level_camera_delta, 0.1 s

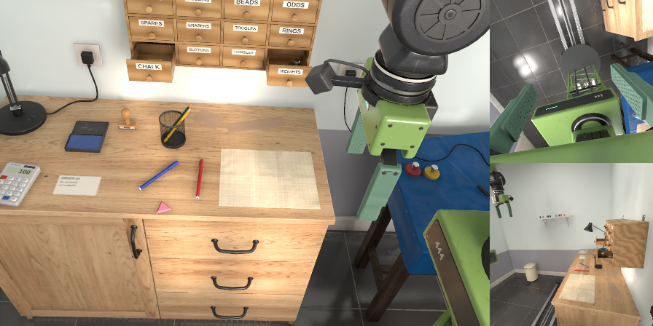R 176 392 368, 0 100 0, 5 0 100, 104. Camera 1764, 5 72 70, 100 -6 0

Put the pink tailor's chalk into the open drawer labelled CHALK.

R500500505500502500500
